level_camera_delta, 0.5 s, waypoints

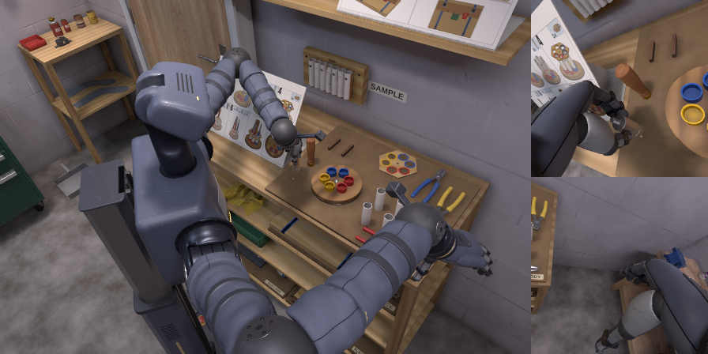R 289 697 421, 0 100 0, 96 0 27, 96, tips 15 -12 123, 21 106 124, 4 106 125, -13 107 122, -28 104 102. L 21 886 971, 1 100 0, -15 0 -99, 18, tips 15 -31 125, 24 -64 125, 6 -63 126, -10 -40 59, -21 -39 54. Base. Camera 1004, -6 70 71, 100 9 0

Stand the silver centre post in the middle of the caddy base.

R501500500 L598474471500493500485t502484495i499506498m500508497r500499497l500498498 B500500500
